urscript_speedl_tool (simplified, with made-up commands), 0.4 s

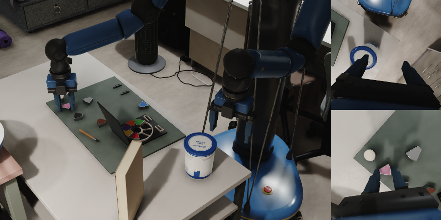R -342 977 1291, 0 100 0, 100 0 9, 35. L 186 837 991, 0 100 0, 87 0 -50, 94. Base. Camera 1004, 0 61 79, 100 -1 0

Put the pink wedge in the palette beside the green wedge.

right: speedl(in_tool([0.000, 0.000, -0.015, 0.00, 0.00, 0.00]), a=5)
right: rq_move(190)
left: speedl(in_tool([0.000, 0.000, 0.000, 0.00, 0.00, 0.00]), a=5)
left: rq_move(0)
set_base([0.000, 0.000, 0.000])
